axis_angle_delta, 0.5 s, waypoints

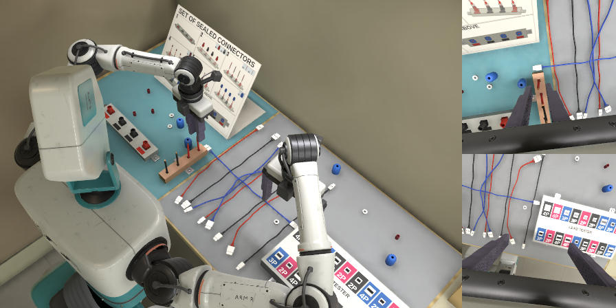R 370 -315 235, 0 0 -100, 0 -100 0, 128. L 460 98 107, 0 -4 -100, -10 -99 4, 30. Base. Camera -153 -601 1278, 43 39 -81, 67 -74 0

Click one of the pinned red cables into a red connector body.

right position: 0.0 0.0 0.0
left position: 0.0 0.1 -2.8; rotation: -1.00 -0.05 -0.02 0.8; gripper: 0.0
base: 0.0 0.0 0.0
